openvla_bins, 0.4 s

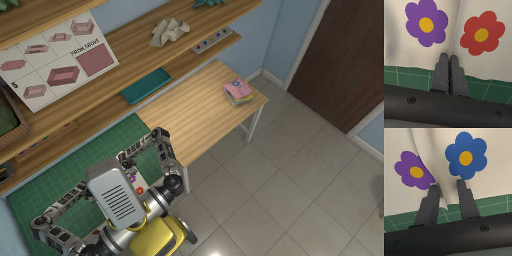R -392 289 1612, 4 52 85, -59 -67 44, 26. L -597 436 1533, 3 50 87, 60 69 -42, 2. Base. Camera 2303, -3 -50 -86

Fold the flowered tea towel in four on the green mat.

131 130 127 128 128 129 31 128 128 128 128 128 128 2 128 128 128
